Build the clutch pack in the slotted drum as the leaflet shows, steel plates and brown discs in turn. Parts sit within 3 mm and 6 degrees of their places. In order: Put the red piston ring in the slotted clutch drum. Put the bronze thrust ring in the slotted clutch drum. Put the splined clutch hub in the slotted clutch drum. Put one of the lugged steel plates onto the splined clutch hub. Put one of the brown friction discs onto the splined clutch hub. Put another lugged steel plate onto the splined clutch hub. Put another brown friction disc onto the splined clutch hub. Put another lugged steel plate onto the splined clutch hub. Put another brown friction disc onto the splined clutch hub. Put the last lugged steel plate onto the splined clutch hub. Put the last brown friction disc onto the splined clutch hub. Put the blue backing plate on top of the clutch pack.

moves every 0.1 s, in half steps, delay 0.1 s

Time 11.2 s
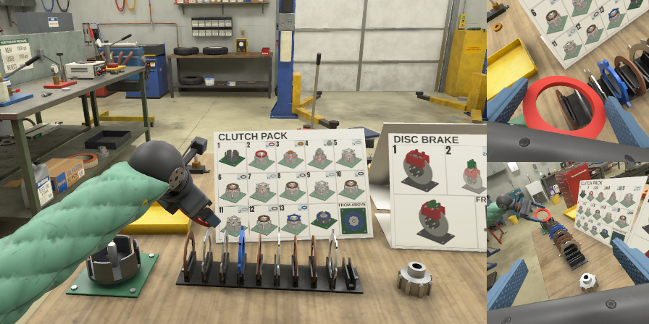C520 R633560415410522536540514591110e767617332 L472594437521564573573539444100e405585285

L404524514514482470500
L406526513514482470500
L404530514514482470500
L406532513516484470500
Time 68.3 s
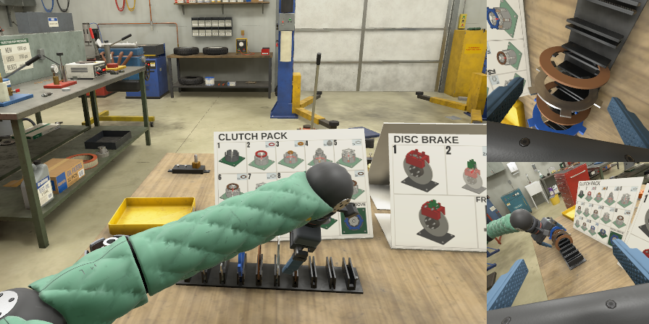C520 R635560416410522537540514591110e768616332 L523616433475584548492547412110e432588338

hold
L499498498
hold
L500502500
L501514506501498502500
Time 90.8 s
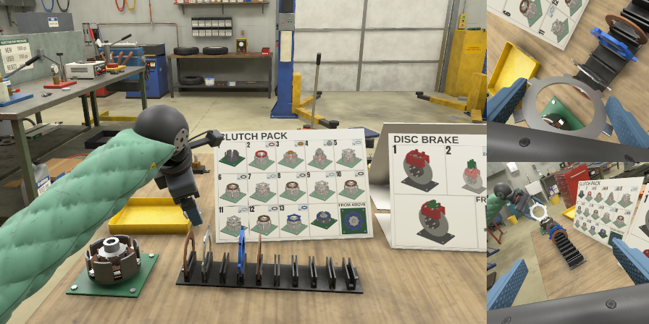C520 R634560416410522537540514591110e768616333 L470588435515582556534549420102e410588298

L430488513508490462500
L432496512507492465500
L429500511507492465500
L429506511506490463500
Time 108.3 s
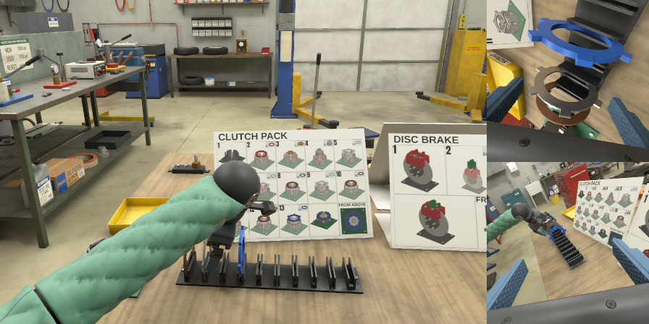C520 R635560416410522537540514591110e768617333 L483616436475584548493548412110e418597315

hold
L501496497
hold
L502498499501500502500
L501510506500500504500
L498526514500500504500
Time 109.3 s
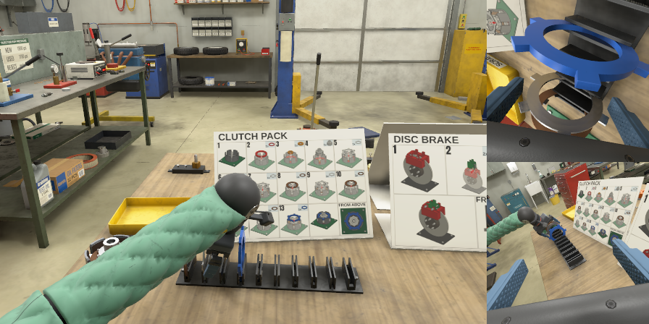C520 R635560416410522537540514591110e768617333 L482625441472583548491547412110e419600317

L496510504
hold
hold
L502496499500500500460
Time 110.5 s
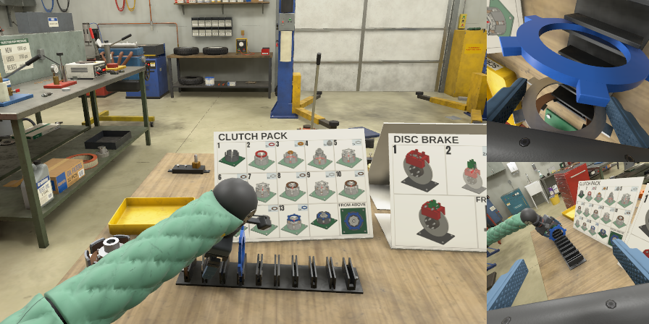C520 R635560416410522537540514591110e768617333 L481625441473583548491547412102e419600317

L501436475503498496500
L502414468502498490500
L496402466503496479500
L493404468505492470500
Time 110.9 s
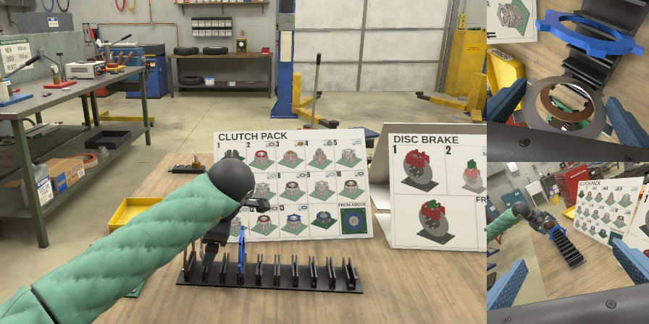C520 R635560416410522537540514591110e768617333 L481610436478585549496549413102e417596314

L481418476507490465500
L470434486506490463500
L456454497506490463500
L448470504508492462500
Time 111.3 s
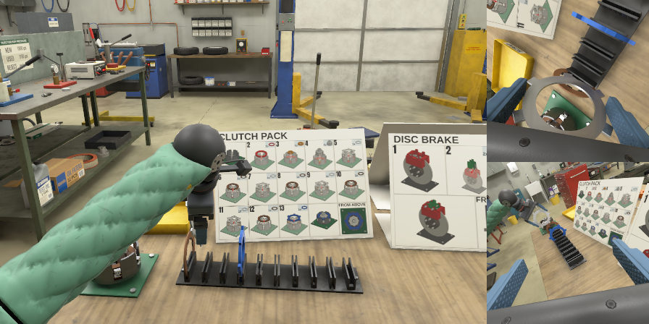C520 R635560416410522537540514591110e768617333 L475597433496586551515551416102e413593305

L444482508508492462500e483496457
Re496508504 L440486510508490462500
L440486510508490462500e489502465
L442488509507490465500
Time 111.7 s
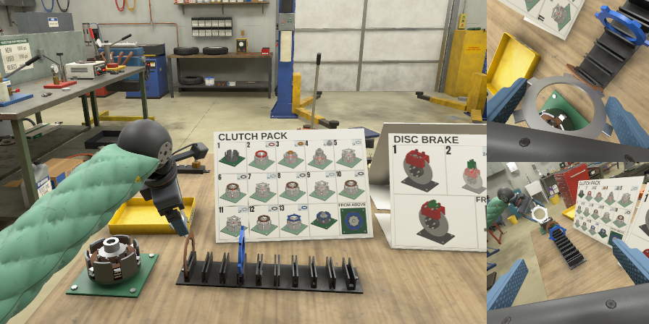C520 R634559416410522537540514591110e768617333 L463594435515581556534549420102e409591294

L442498509507492465500
L441494512509492464500
L441498512508490462500
L440500510506490463500
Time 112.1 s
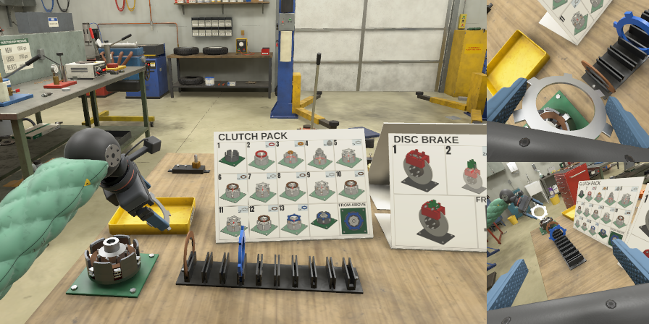C520 R634560416410522537540514591110e768617333 L450594438532572561551541425102e407593286

L441502512506490463500
L440506510507490465500
L440510510509490464500
L442512509509492464500
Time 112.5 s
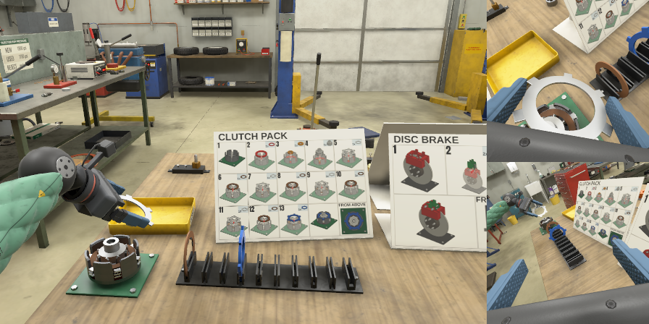C520 R634560416410522537540514591110e768617333 L438596440544559567566529430102e406594281

L449522510506492463500
L457536508506490463500
L468552507507490465500
L478560504508490467500
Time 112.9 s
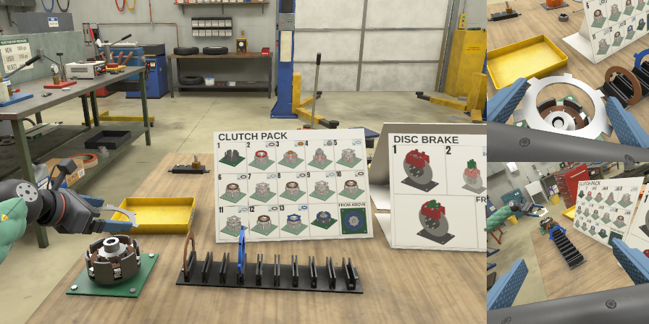C520 R634560416410522537540514591110e768617333 L428604443553543573576514436102e405596277

L487562502505492470500
L493556499504494476500
L499542498503496483500
L502526499504496489500
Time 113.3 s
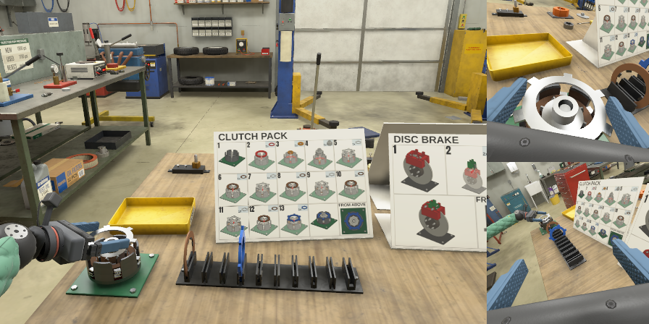C520 R634560416410522537540514591110e768617333 L426616443557531576580502440102e405599275

L502510499
L501500497
L503496496
hold
hold
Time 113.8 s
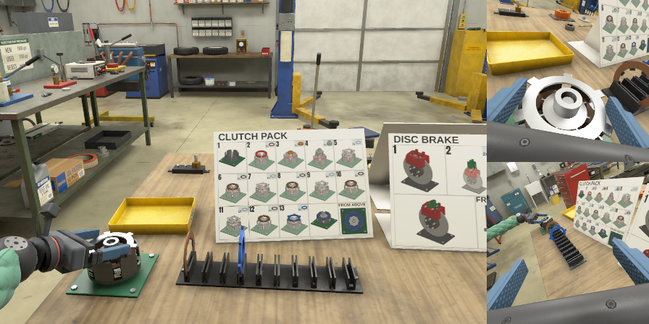C520 R634560416410522537540514591110e768617333 L426618443556529577581501441102e405599274

hold
hold
L504494498
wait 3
L503502496
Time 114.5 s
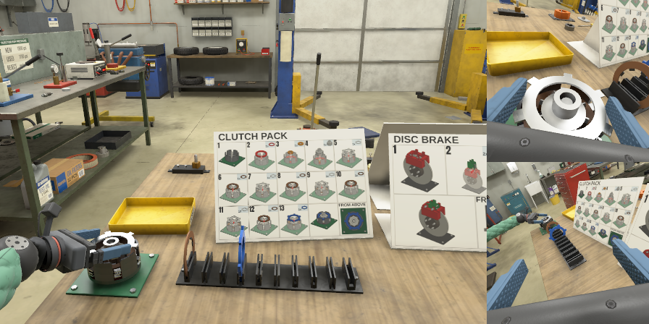C520 R634560416410522537540514591110e768617333 L426618443557529577581501441102e405599274

L503506496501502497510
L502504499
L502498499500500500500
hold
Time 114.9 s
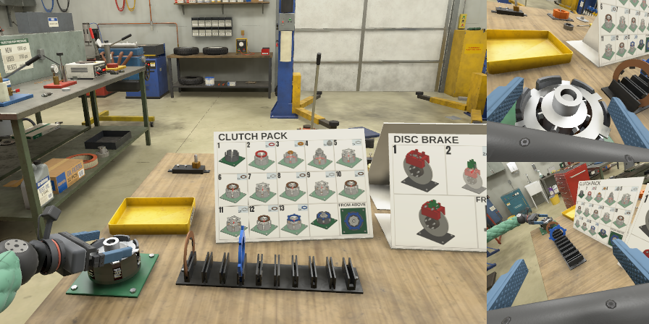C520 R634560416410522537540514591110e768617333 L426620443557529577580500440110e405600275

L501492497
L498480492
L496462487501500502500
L494438479497504513500
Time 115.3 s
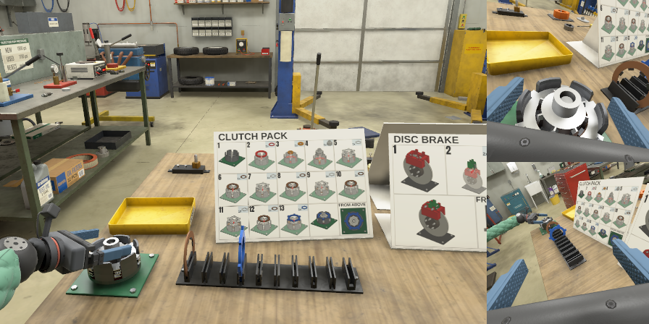C520 R634560416410522537540514591110e768617333 L426616442557529577580500440110e405598273

L498424474494508523500
L510424475494510532500
L524440477491512536500
L535458480492512538500
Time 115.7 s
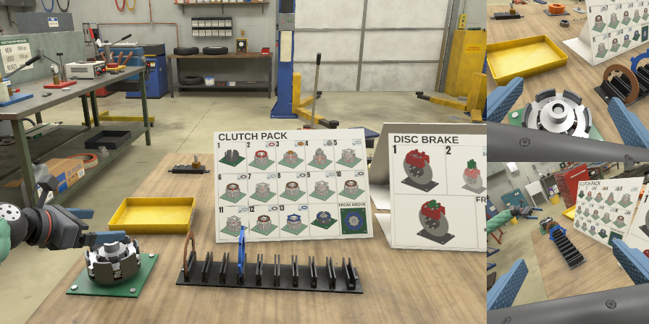C520 R635560416410522537540514591110e768617333 L427603438555544571575513435110e404594273

L543468483492512538500
L553478485492512538500e504496530
L558484487489512537500
L563490488490512538500
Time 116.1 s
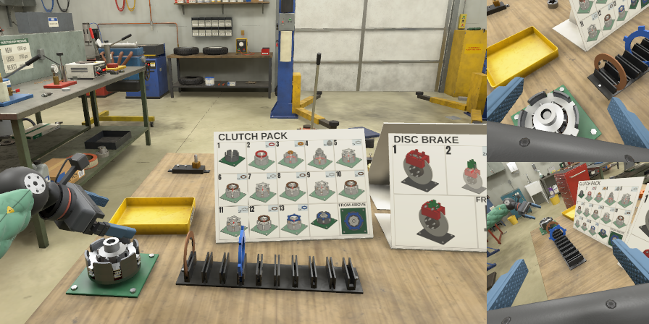C520 R634560416410522537540514591110e768618333 L437598435546562564563528428110e405592276

L565498492492512538500
L567500491492512538500
L569500490491512536500
L567500491491510536500
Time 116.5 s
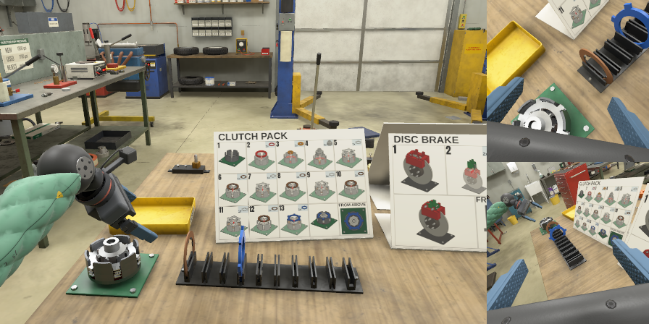C520 R634560416410522537540514591110e768617333 L450599433533576556548538421110e406593284

L568498493490512538500
L564500493490512538500
L564504493490512538500
L560506495492512538500
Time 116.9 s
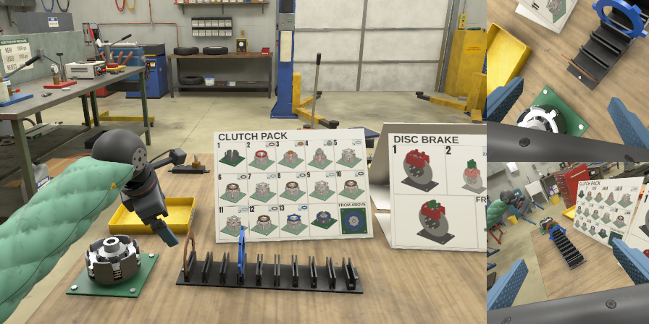C520 R634560416410522537540514591110e768617333 L463600432515586549530543415110e409594295

L553510498491512536500
L547518501491512536500
L538526505489510537500
L528534511492510538500
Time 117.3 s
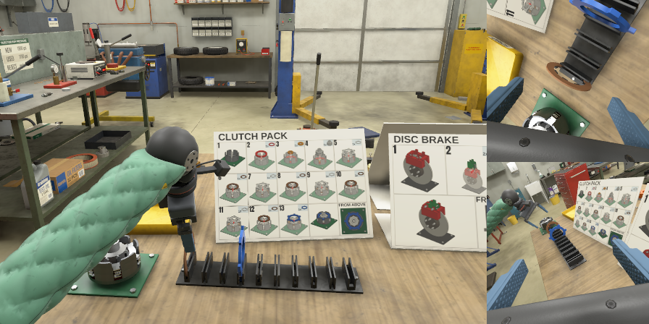C520 R634560416410522537540514591110e768617333 L473604433495590543511543410110e414595307

L519540515491512536500
L508546516492510533500
L499542516495508525500
L495534512496506518500
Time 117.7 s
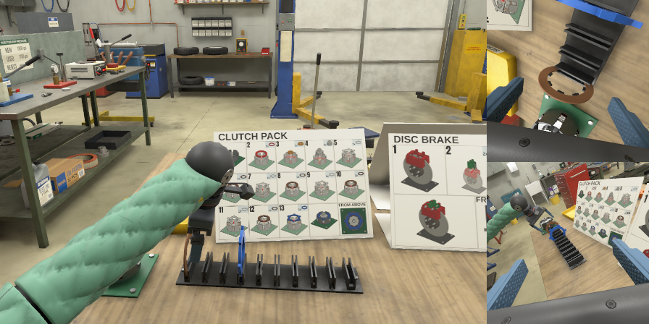C520 R635560416410522537540514591110e768617333 L475614436478589539495539408110e417597315

L493524508497504513500
hold
L498502501
hold
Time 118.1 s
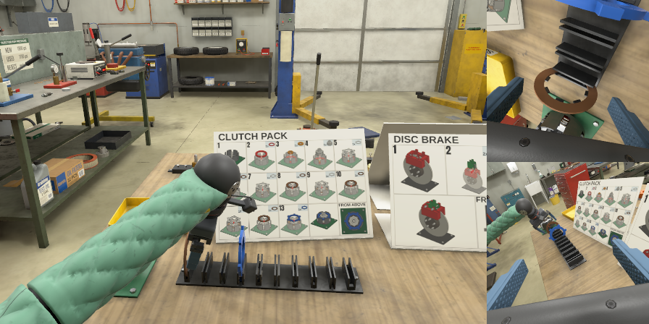C520 R635560416410522537540514591110e768617333 L474617438474589538491537408110e418598316

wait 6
L497512504
L492528511500498500500e504504507
L489538514e508512512
L489536514e508516512
